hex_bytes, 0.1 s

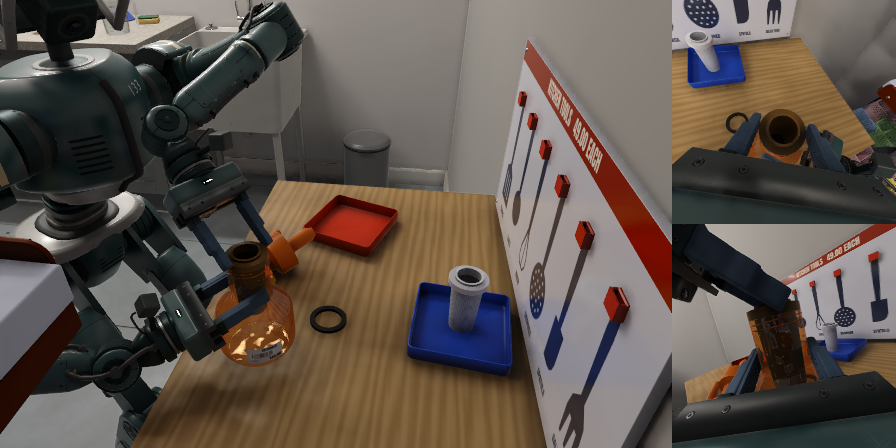R -134 478 563, 82 -23 53, 54 1 -84, 62. L -135 414 564, 56 67 -49, -67 1 -74, 61. Base. Camera 604, -1 55 84, 100 1 0

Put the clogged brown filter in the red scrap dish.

800800800800800800AD88118027F1800800800890800800800
